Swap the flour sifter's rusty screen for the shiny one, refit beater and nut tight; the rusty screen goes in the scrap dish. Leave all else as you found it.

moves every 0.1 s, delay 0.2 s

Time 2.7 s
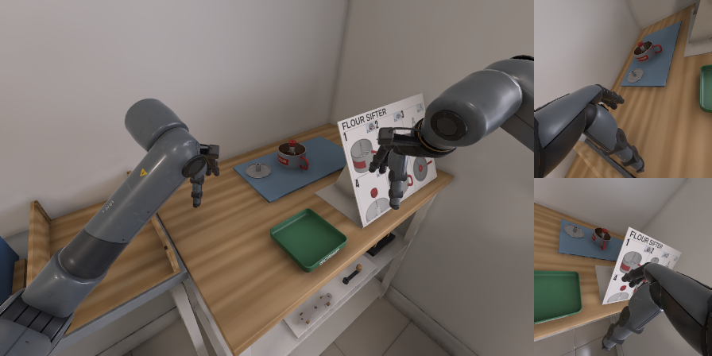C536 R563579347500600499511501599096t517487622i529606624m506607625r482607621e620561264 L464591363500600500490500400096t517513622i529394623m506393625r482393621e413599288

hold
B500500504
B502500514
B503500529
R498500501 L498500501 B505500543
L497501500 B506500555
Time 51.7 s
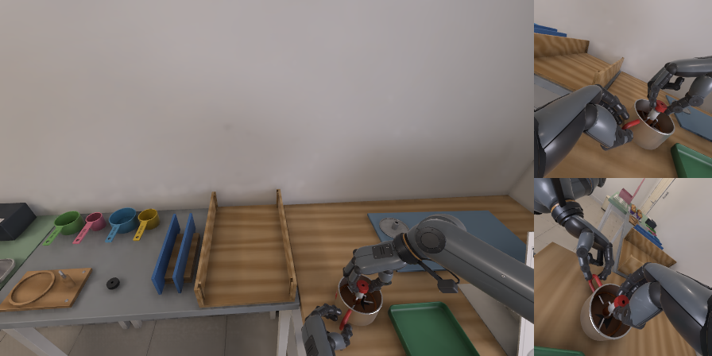C536 R560642327500600500400500498017t517530623i525563624m506563625r486543556e620585250 L543652314572550547555500416018t517471623i525436625m506436624r487460566e435627259

R499500500500454499500
R499500500500452499500
R499500500500453499500
R499500500499467499500
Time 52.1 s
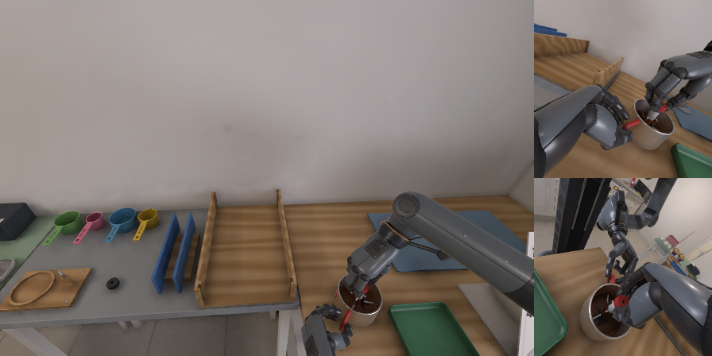C536 R560642327499600500424500435017t517530623i525563624m506563625r486543556e611586265 L543652313572550547555500416018t517471623i525436625m506436624r487460566e435627259

R500500500500483499500
R501500499500493499500t504534485i499483494m500482491
Rt503527489i499486495m500485493
Rt503526490i499487495m500486493
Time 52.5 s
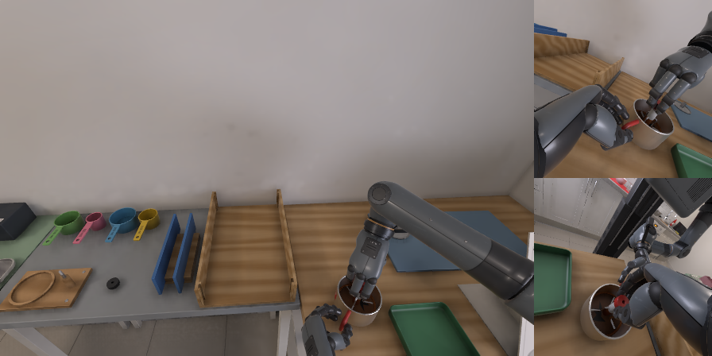C536 R560642327500600499442499418017t517530623i525563624m506563625r486543556e607586271 L543652313572550547555500416018t517471623i525436625m506436624r487460566e436627259

hold
R500500500
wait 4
R500500500500501500500t501514496i499493498m500493497
R500500500500502500500t499500500i500499500m500499500
R500500500501504500500t500499500i500501500m500501500
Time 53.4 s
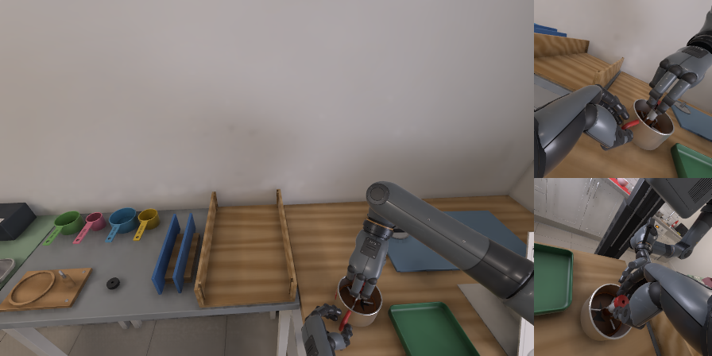C536 R560642327500600499442499418018t517529623i525564624m506563624r486543556e607586272 L543652313572550547555500416018t517471623i525436625m506436624r487460566e435627259

R500500500501509500500t500499500i500502500m500501500
R500501500500525500500t500499500i500502500m500502500e513499485
R500501500500542500500t501498500i500502500m500502500
R501500500500548500500t501494500i501507500m500506500r500498504
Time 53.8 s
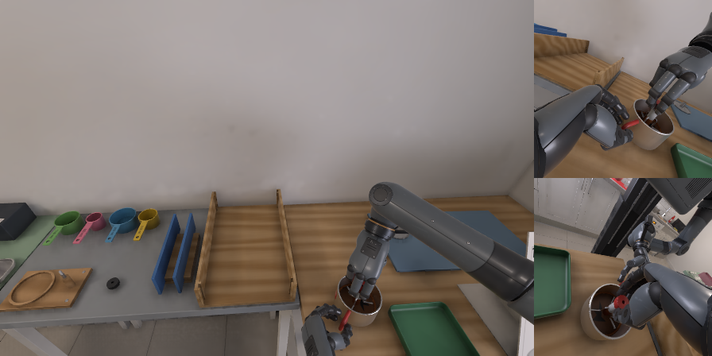C536 R559642327500600500433500426023t517527623i525566624m506565625r486543556e610586268 L543652314573550547555500416018t517471623i525436625m506436624r487460566e435627259

R501499499500547501500r500497506
R500499499500544501500t500497500i500504500r500497507
R499500500500541501500i500499500m500502500r500499506
R499500501501538501500i500499500r500500504
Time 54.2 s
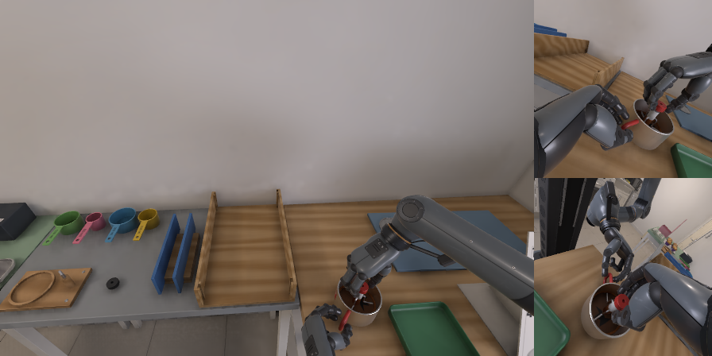C536 R560642327501600499400501493034t517521623i526573624m506571625r487540562e618585253 L543652314573550547555500416018t517471623i525436625m506436624r487460566e435627259

R500500500501535501500
R500499499501531500500r500500501
R499499500500529500500r500500501
R499500500500528500500
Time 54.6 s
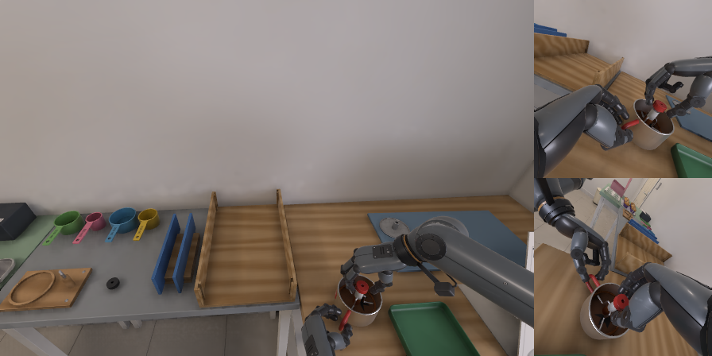C536 R559642327501600500410501544034t517522623i526572624m506572625r487540566e623583242 L543652314573550547555500416018t517471623i525436625m506436624r487460566e435627259

R499501500501527500500
R499501500501526500500
R499500500500527500500
R500500500500530500500
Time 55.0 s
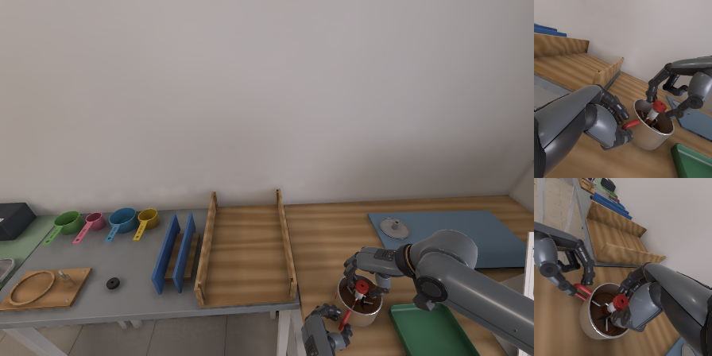C536 R559642327501600500436501576034t517522623i526572624m506572625r487540567e623585235 L543652314573550547555500416018t517471623i525436625m506436624r487460566e435627259

R499500501501532500500
R499500501500535500500
R499500500500538500500
R499501500500542500500
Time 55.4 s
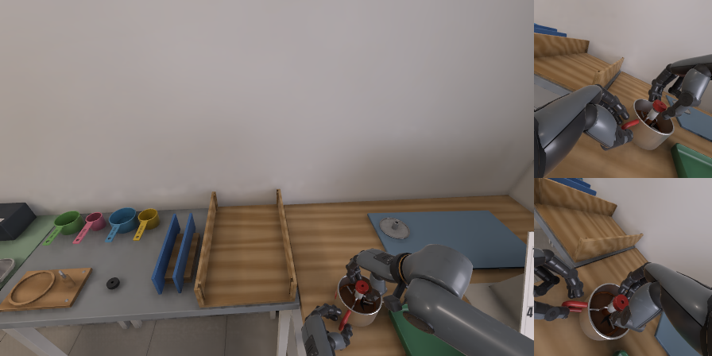C536 R559642328500600500471500596034t517522623i526572624m506572625r487540567e618597232 L543652314572550547555500416018t517471623i525436625m506436624r487460566e435627259

R499501501500545499500
R499501502499548499500e463532524
R498500501499547499500
R498500500499534499500
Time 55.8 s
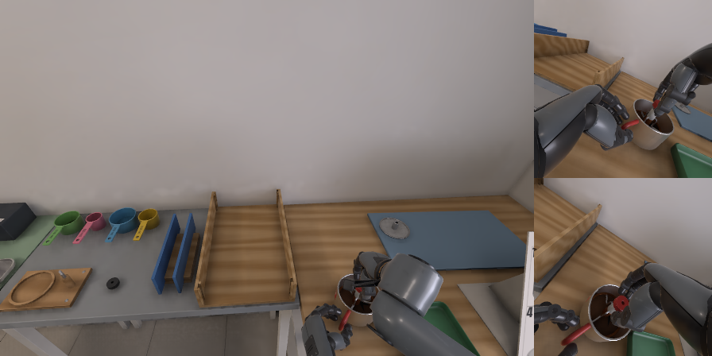C536 R559642328499600500544500590034t517522623i526572624m506572625r487540567e605612237 L543652314572550547555500416018t517471623i525436625m506436624r487460566e435627259

R499500500499518499500
R500501499
R500500499500501500500
R499500500500500500500
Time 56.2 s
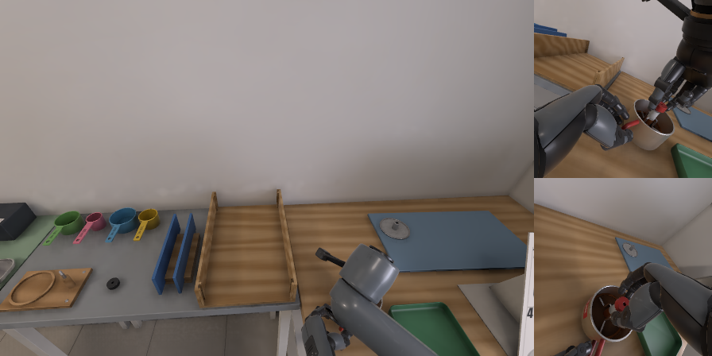C536 R559642328500600500571500571034t517522623i526572624m506572625r487540567e596617243 L543652313573550547555500416018t517471623i525436625m506436624r487460566e436627259

hold
Rt499502500i500498500m500497500
R500500498t499505500i500496500m500495500
R500499497500499500500m500495500
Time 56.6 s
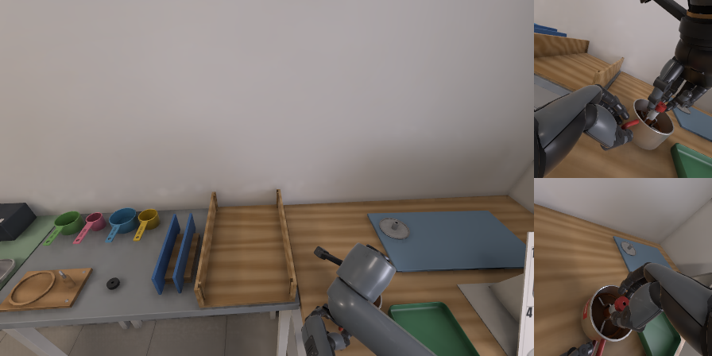C536 R559642328500600500571500571033t517522623i526571624m506571625r487540567e596617243 L543652313573550547555500416018t517471623i525436625m506436624r487460566e436627259

Rt500504500i500496500m500495500
R500500499500499500500t500504500i500496500m500495500
R500500500i500496500m500494500
Rt500499500i500501500m500499499
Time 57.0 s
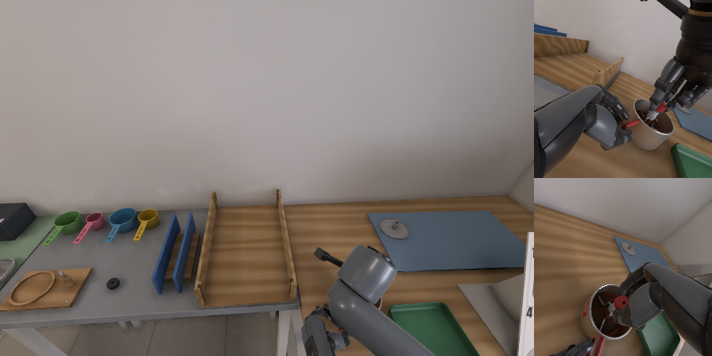C536 R559642328500600500570500571024t517526623i525567624m506566625r487540567e596617242 L543652314572550547555500416018t517471623i525436625m506436624r487460566e435627259

Rt502514496i500494498m500493496r500500499
R499500500500499500500t503529489i499487496m500486493r500500497
R499500500500494500500t505539482i498481493m500481491
R500499500500486500500t505536483r500500497
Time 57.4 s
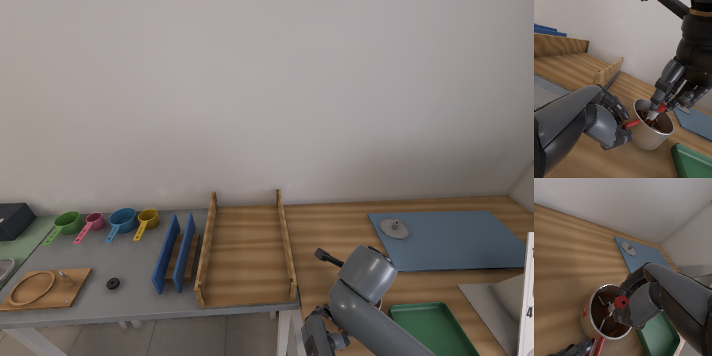C536 R558642328500600500569500573018t517530623i525565624m506564624r487540565e596617242 L543652314572550547555500416018t517471623i525436625m506436624r487460566e435627259

R501499500500471500500t505536483i498481493m500481491r500500497e528482485
R501499499500458500500r500500497
R502499499500453500500r500500497
R502499499500454500500r500500497
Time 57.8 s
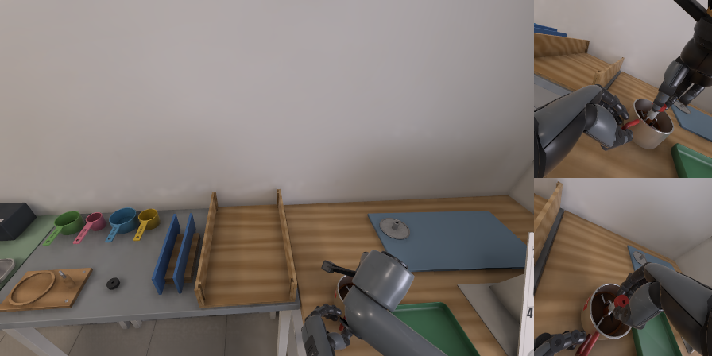C536 R559642327501600499527500596017t517531623i525565624m506563624r487540561e607610236 L543652313573550547555500416018t517471623i525436625m506436624r487460566e435627259

R501499499500457501500e530462490
R501499500500460501500r500501498
R501499500500464501500
R501499500501468500500
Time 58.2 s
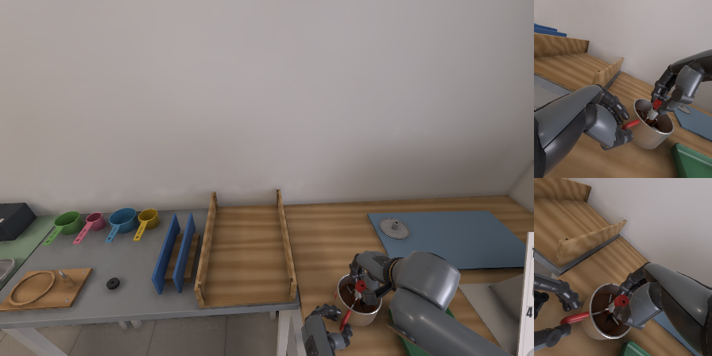C536 R559642327501600499465501594017t517531623i525565624m506563624r487541558e619595232 L543652314573550547555500416018t517471623i525436625m506436624r487460566e435627259

R501499501501471500500r500501499
R500499501500472500500
R501499501499474500500
R501499500499475500500
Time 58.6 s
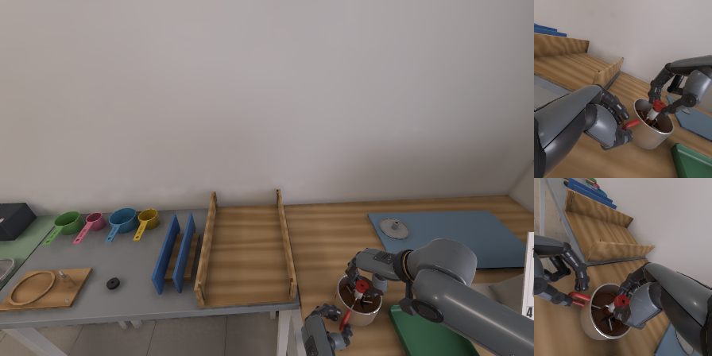C536 R559642327501600500433500574017t517531623i525565624m506563624r487542557e624584236 L543652314572550547555500416018t517471623i525436625m506436624r487460566e435627259

R501499500500474500500
R500499500500473500500
R500499500500470500500
R500499500499468500500
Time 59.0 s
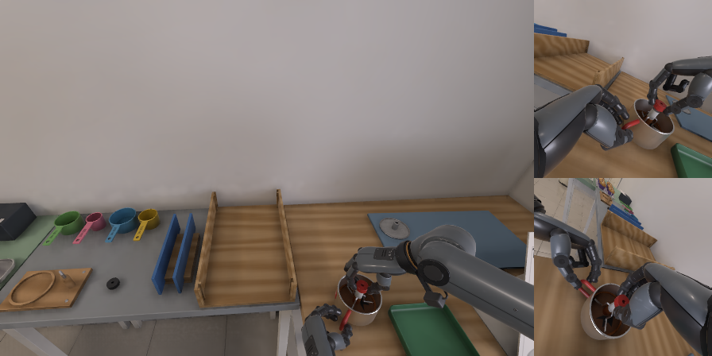C536 R559642327501600500409500543017t517531623i525565624m506563624r487542557e624580243 L543652314572550547555500416018t517471623i525436625m506436624r487460566e435627259

R500499501499465500500
R500499501500461500500
R499499500500457500500
R499499500500454499500
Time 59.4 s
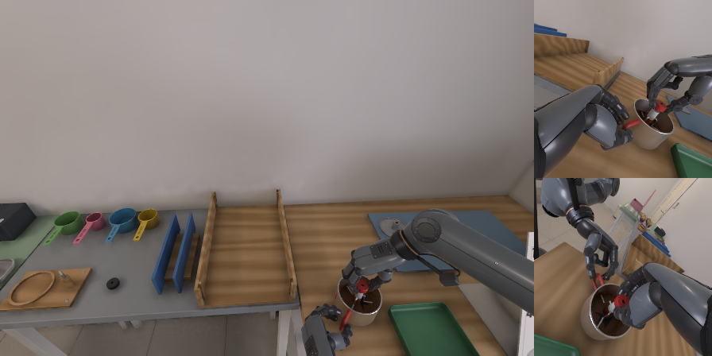C536 R560642327500600500400500491017t517531623i525565624m506563624r487542557e619583254 L543652313572550547555500416018t517471623i525436625m506436624r487460566e435627259

R500499501500451499500
R500499501500452499500
R500499501500466499500
R500499500500482498500
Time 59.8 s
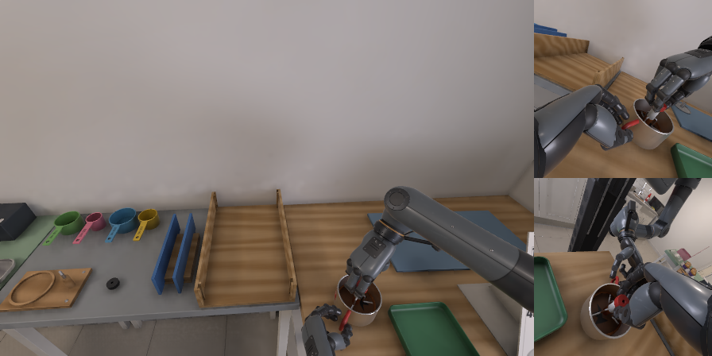C536 R560642328499600500430499429017t517531623i525565624m506563624r487542557e609585269 L543652313572550547555500416018t517471623i525436625m506436624r487460566e435627259

R501499499500493499500t503532486i499482494m500482492r500501499
Rt502526490i499486495m500486494
Rt502524491i499486496
hold
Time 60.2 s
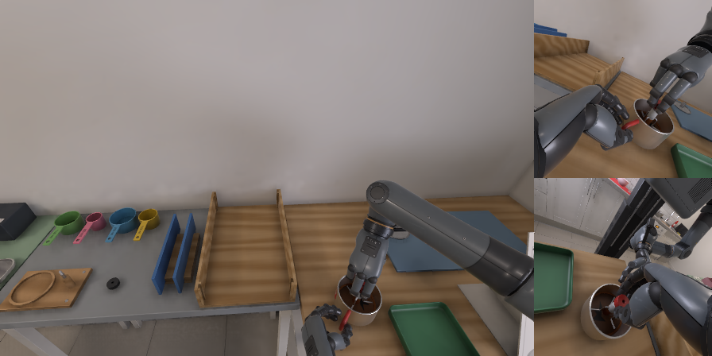C536 R560642328500600500443499418018t517530623i525565624m506563624r486543556e607585272 L543652314572550547555500416018t517471623i525436625m506436624r487460566e435627259

Rt502525491
Rt501519494i499490497m500490496
Rt500507498i500497499m500496499
R500500500500502500500t500500499i500501500m500501500
R500500500500505500500t500499500i500502500m500501500
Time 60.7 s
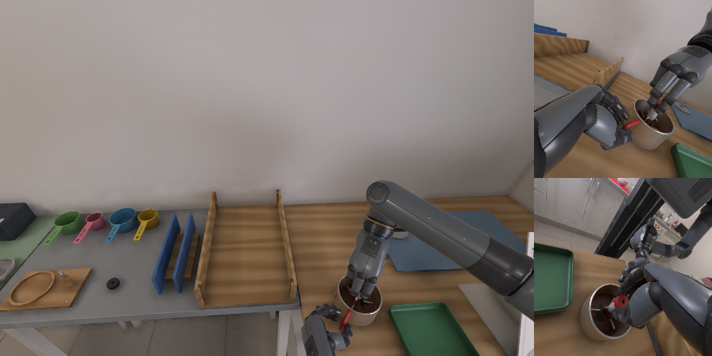C536 R560642328500600500442500418019t517529623i525566624m506564625r486543556e607585272 L543652314572550547555500416018t517471623i525436625m506436624r487460566e435627259

R500500500500509500500t500499500i500502500m500502500
R500500500500525500500t500498500i500502500m500502500e513499485
R500500500500542500500t500494500i501505500m500506500r500499502
R500499499500548500500r500499505
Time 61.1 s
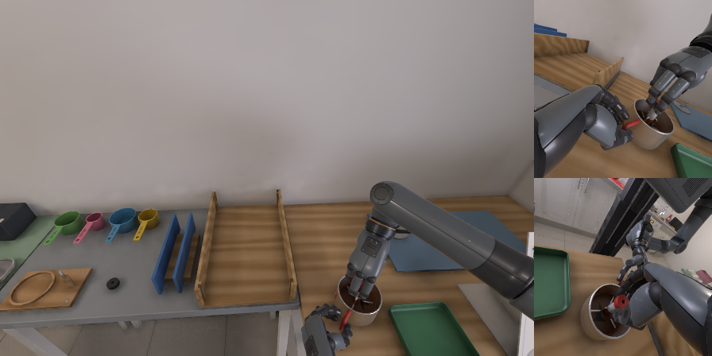C536 R560642328500600500422500438025t516526623i525568624m506566625r486543556e610585269 L543652313573550547555500416018t517471623i525436625m506436624r487460566e436627259

R501499499500547500500t500496500i500502500r500499505
R500499499501545501500r500499505e521493464
R499500500501542501500t500500501r500499505
R499500500500538501500r500499505
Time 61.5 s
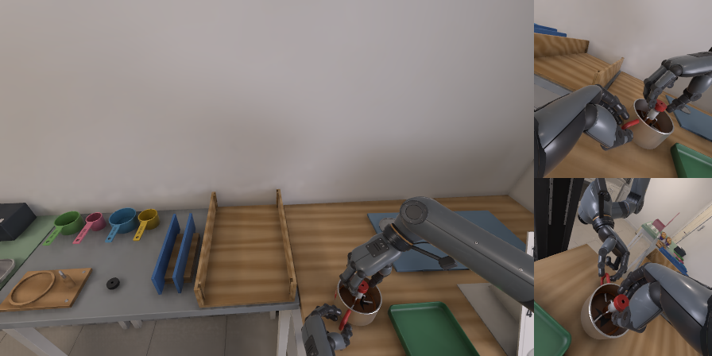C536 R560642328501600499400501494033t516522623i526571624m506571625r487542562e619583254 L543652314573550547555500416018t517471623i525436625m506436624r487460566e435627259

R500500499500535501500
R500500499501531500500
R499500500501528500500
R499500500500527500500
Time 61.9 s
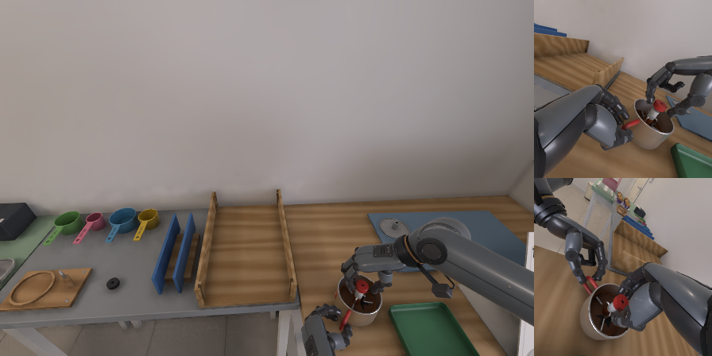C536 R560642328501600499411501545033t516522624i526571624m506571625r487541566e624580243 L543652314573550547555500416018t517471623i525436625m506436624r487460566e435627259

R499500500500527500500
R499500500501526500500
R499500500501527500500
R500500500500529500500
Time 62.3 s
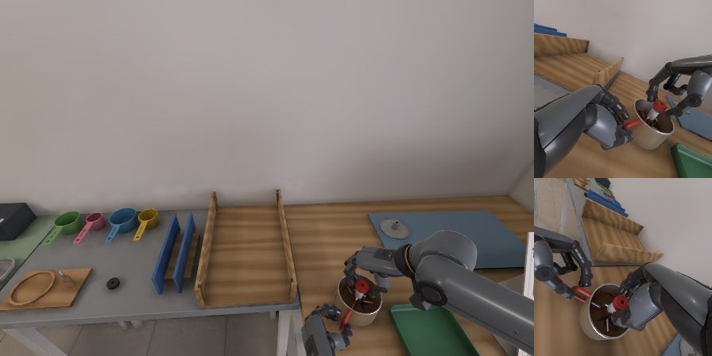C536 R559642328501600499436501577033t516522624i526571624m506571625r487541566e624582237 L543652314573550547555500416018t517471623i525436625m506436624r487460566e435627259

R500500500500532500500
R499501500500535500500
R499501500500538500500
R499501500500542500500
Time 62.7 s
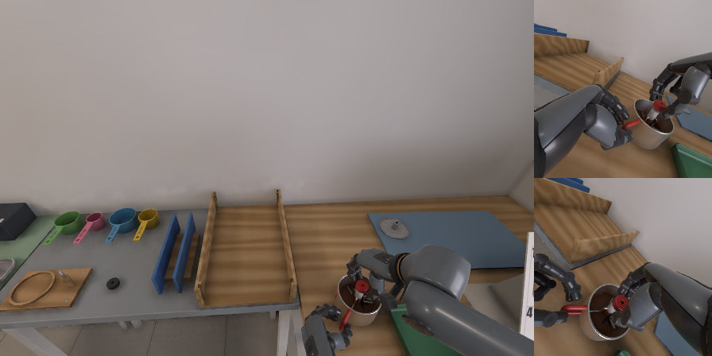C536 R559642328500600499485501599033t516522624i526571624m506571625r487541566e620593233 L543652314572550547555500416018t517471623i525436625m506436624r487460566e435627259

R499500501500545499500
R499500501500548499500
R498501501499548499500e460531528
R498501500499534499500
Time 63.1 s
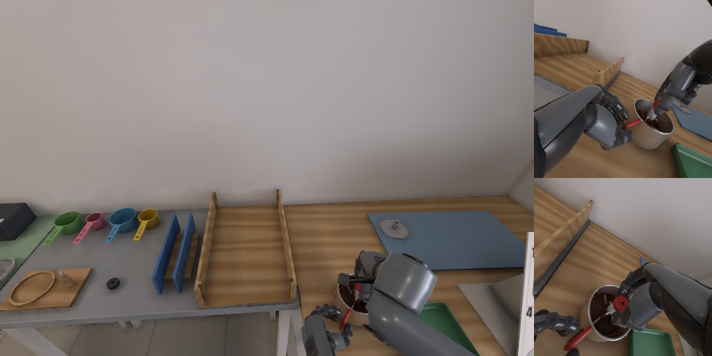C536 R559642328499600500552500586033t516522624i526571624m506571625r487541566e607609238 L543652314572550547555500416018t517471623i525436625m506436624r487460566e435627259

R499500500499517499500
R500500499499507499500
hold
hold
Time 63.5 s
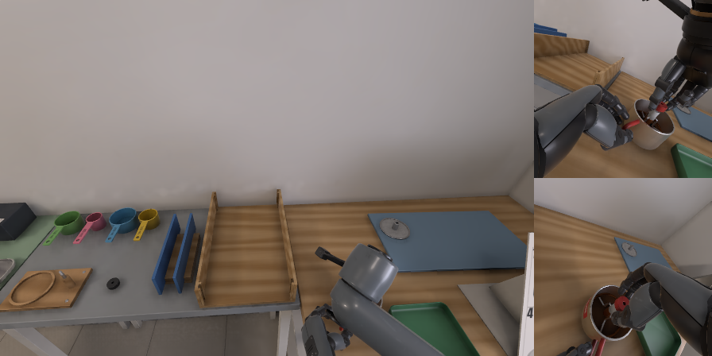C536 R559642328500600500571500570033t516522624i526571624m506571625r487541566e598615244 L543652313572550547555500416018t517471623i525436625m506436624r487460566e436627259

hold
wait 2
R500500500500499500500t500506500i500496500m500495500
R500501500500498500500
Rt500506500i500496500m500495500
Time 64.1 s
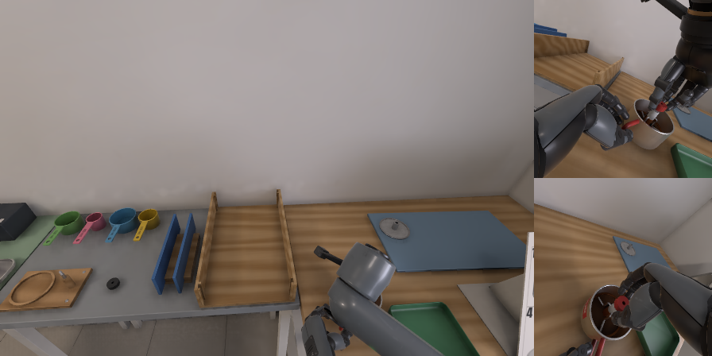C536 R559642328500600500571500571031t516523624i526570624m506571625r487541566e598615245 L543652314572550547555500416018t517471623i525436625m506436624r487460566e435627259

R500500500t500501500i500496501m500494500
Ri500496500
Ri500495500m500499500
Ri499493499
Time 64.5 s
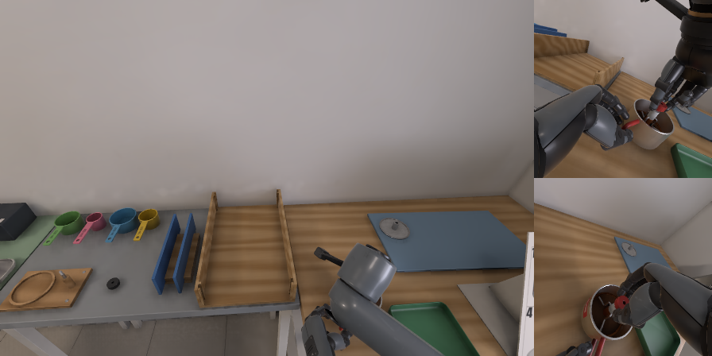C536 R559642328500600500570500572023t516526624i525565625m506565625r487541566e599615244 L543652314572550547555500416018t517471623i525436625m506436624r487460566e435627259

R500500499500499500500t501510498i500496499m500495498
R500500499500494500500t503525492i499490496m500487495r500500498
R500500499500486500500t504532488i499486495m500484493r500500497
R500500500500471500500
R501500500500458500500t503529489i499485495r500500497e537471478
